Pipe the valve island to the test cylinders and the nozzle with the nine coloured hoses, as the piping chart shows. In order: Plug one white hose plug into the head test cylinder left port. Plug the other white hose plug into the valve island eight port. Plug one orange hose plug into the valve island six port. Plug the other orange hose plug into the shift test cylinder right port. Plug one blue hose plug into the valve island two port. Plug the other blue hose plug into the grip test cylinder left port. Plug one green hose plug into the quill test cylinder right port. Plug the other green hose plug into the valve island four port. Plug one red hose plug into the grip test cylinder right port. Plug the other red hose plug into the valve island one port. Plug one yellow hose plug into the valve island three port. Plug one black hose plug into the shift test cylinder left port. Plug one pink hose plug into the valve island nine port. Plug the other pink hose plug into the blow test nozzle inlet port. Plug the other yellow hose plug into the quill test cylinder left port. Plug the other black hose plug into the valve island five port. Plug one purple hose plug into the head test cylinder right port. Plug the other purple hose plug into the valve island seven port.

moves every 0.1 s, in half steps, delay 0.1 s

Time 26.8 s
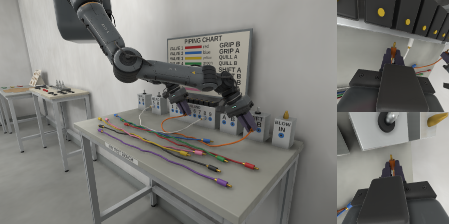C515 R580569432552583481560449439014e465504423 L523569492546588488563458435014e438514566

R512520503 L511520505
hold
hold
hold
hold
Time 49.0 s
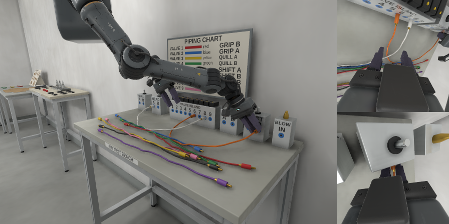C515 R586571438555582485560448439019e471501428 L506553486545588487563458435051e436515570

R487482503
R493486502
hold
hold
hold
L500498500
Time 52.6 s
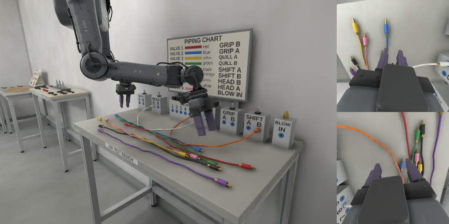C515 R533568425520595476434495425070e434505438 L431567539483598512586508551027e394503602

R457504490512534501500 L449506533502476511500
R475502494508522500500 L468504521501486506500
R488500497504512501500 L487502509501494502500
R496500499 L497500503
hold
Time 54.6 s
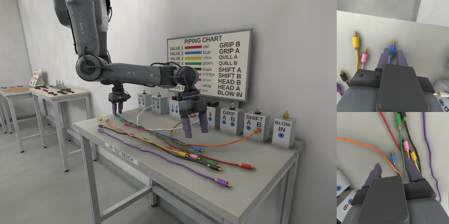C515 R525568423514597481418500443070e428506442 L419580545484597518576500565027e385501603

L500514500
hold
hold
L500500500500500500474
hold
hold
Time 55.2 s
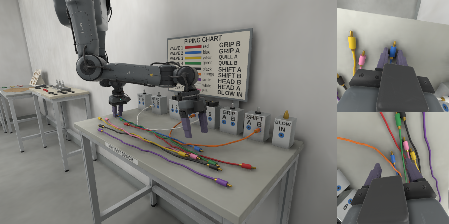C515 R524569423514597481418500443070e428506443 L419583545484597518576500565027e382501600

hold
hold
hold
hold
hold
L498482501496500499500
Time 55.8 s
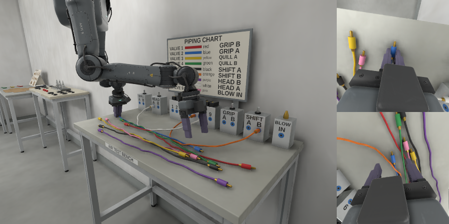C515 R525568423514597481418500443070e428506443 L419583545484597518576500565014e382501600

L495464503490498500500
L490460506482498498500
L488462507477498494500
L486462509475498494500
L484466517479504493500
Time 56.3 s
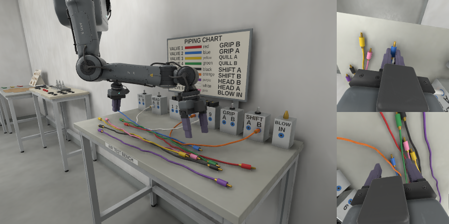C515 R525569423514597481418500443070e428506443 L417574546486599502575509565014e369496601

L482474524488520489500
L486482525497534485500
L491488522506544483500
L491492519510550482500e586506621
L491496522512550482500e602512596
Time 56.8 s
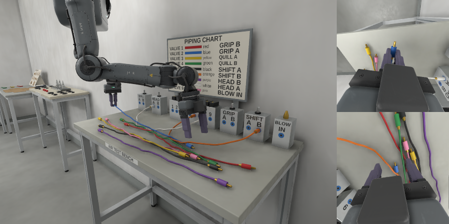C515 R524569423514597481418500443070e428506443 L413568552498600500591502541014e354486605

L486498517512550484500e594514564
L486500523514552485500e569510537
R500500500 L489500522514552485500e525502514
L490500518512550484500e479490503
L492500515512550484500e455480500
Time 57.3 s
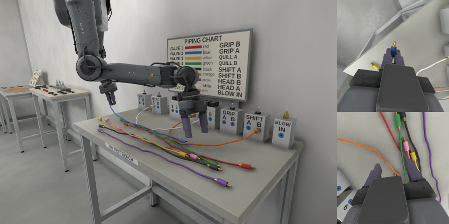C515 R525569423514597481418500443070e428506442 L410567557517598508598484492014e373488621

L504498511512546484500e459478500
L527496498508540485500e486492497
L569496471504526491500e516526477
L603496448501516496500e538552452
L616494437499514498500e551558440
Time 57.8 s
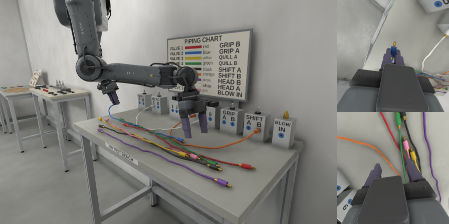C515 R524569423514597481418500443070e428506443 L420567555531595507587475457014e368487619

L613494439499514496500e558554440
L613494441499514496500e563546441
L613494439499514498500e567538444
L613494439499514498500e567532444
L613494441499514496500e563526443
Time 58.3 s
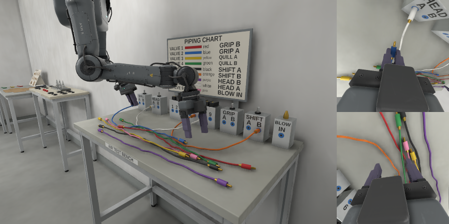C515 R525568423514597481418500443070e428506442 L452566538534594502580472446014e385501603

L611494440499512496500e554522439
L611494440499512498500e547516431
L611494438499514498500e545512424
L609494442499514496500
L600500450499512496500
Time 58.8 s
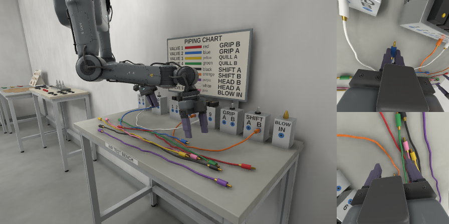C515 R525569423514597481418500443070e428506442 L483564521537593498571470436014e401507584

L585510463499510498500
L562524480499506498500
L540534495
L523538506
L515532508
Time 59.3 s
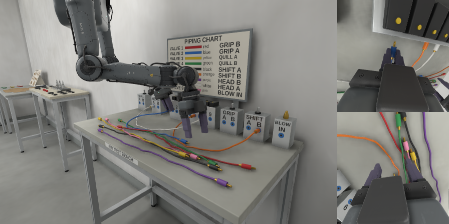C515 R525569423514597481418500443070e428506442 L502570514538592495567469432014e409507568

L507516506
hold
hold
hold
hold
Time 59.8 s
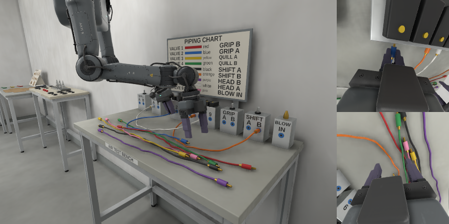C515 R525569423514597481418500443070e428506443 L503573515538592495567469432014e409506566

hold
hold
hold
L503500503
L506498508
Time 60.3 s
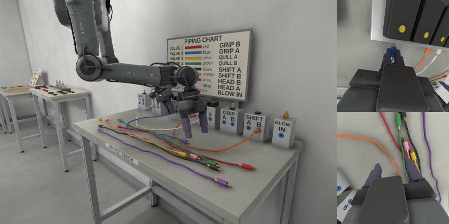C515 R525569423514597481418500443070e428506443 L503573515538592495567469432014e409506566

L508498510
L510500511
L512500511500500498500
L513500515
hold
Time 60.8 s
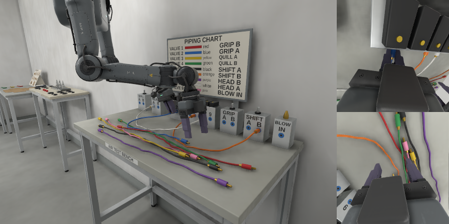C515 R524569423514597481418500443070e428506442 L505573517539592495566468432014e410506566

L508500510
hold
hold
L513498515502498499500
L519498525503496497500
L527498533503494495500
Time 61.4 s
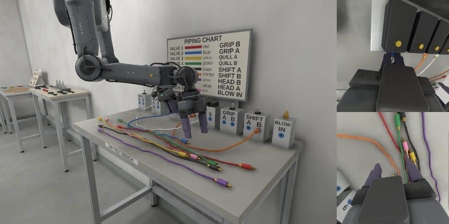C515 R524569422514597480418500443070e428506443 L506573518538592494566468432014e410506567

L533496541506494493500
L528496538
L527496535505494495500
L516498518503496497500
L501500502502498500500
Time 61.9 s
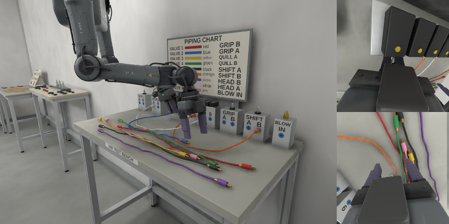C515 R524569422514597480418500443070e428506442 L506573519539592494566468432014e410506567

L497500495500500500500
L493500494
L498500500
L503500505502500500500
hold
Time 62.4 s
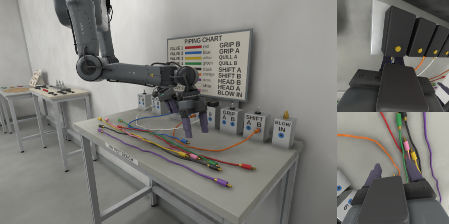C515 R525568423514597481418500443070e428506443 L506573519539592494566468432014e410506566

L503500505
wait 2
L503500505500500500510
L503500505500500500507
hold
L501500502
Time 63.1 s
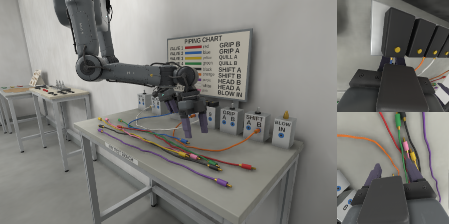C515 R524569423514597481418500443070e428506443 L507573519538592494566468432024e410506566

R495500505500498500500 L494492499
R489500514 L486478497
R477502527500496500500 L474464490500500500506e494504523
R466500541500492500500 L460450478e498504533
R455502549500490500500 L454446462
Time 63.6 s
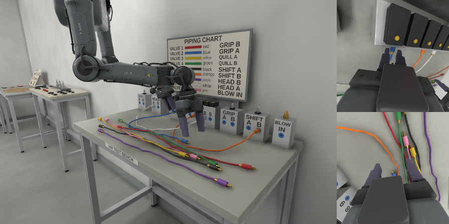C515 R521569427514597481420500441070e425507442 L503566517539592494566468432021e409507569

R455500549498490500500 L455458446
R466500541500492500500 L464472446
R477500527500494500500 L475484459
R488500518 L487492478
R495500505 L496496491
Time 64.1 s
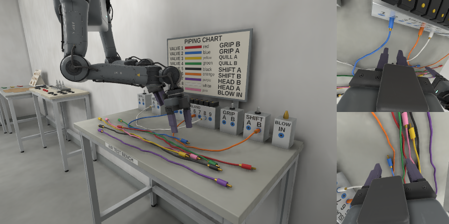C515 R511569438516597481424500435070e415506440 L493558506539592495566468432027e414507573

hold
R500500500
hold
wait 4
R501506502500498500460
R502512507500496500460
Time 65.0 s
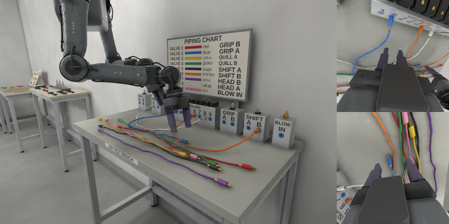C515 R511569439516597481424500435070e414506440 L492557505539592494566468432027e414506572

R502514509500494500460
R504512509500494500460
R502512507500496500469
R502514507500496500500 L500500500
R502514507500496500500
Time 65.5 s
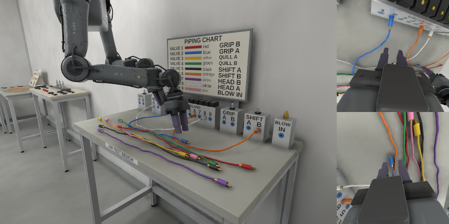C515 R512572441517597482427500431030e415506441 L492557505539592494566468432027e414506572

R502514507500496500500
R503516505500496500500
R503520503502496500500
R506528499
R508534500
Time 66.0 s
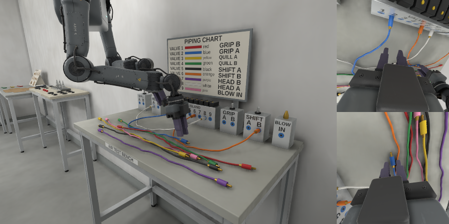C515 R513577442517597483430500429021e416507444 L492557505539592495566468432027e414506572

R515524506
R520508513
R516500512
R507500506
R497508503
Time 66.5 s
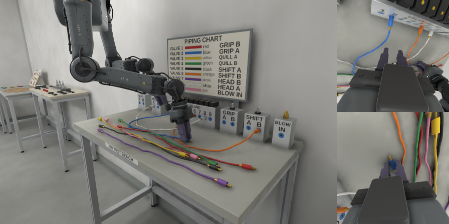C515 R517582444517597484430500428021e420507446 L492557505539592495566468432027e414506572

R495512505
R497510505
hold
hold
hold
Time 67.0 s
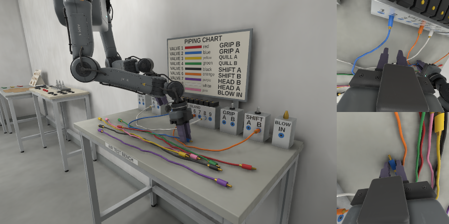C515 R516583445517597484430500428021e420507447 L492557505539592494566468432027e414506572

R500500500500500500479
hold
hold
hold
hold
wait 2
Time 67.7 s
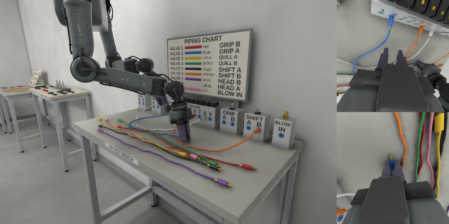C515 R516583445517597484430500428014e420507447 L492557505539592494566468432027e414506572

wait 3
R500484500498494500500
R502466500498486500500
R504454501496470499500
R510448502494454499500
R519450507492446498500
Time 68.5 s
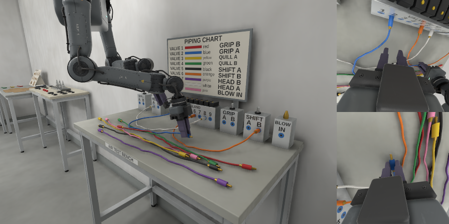C515 R517577445520597484440499420015e418507444 L492557505539592494566468432027e414506572

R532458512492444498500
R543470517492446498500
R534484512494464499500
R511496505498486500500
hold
